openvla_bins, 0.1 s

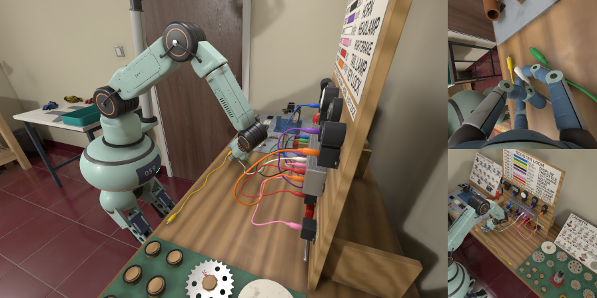R 58 25 901, -14 27 95, 18 95 -24, 18, tips 0 29 102, 13 0 145, -10 0 144. Base. Camera 1305, -4 -88 -48

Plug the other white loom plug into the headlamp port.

131 119 115 130 135 133 6 128 128 128 128 128 128 128 128 128 128 128 128
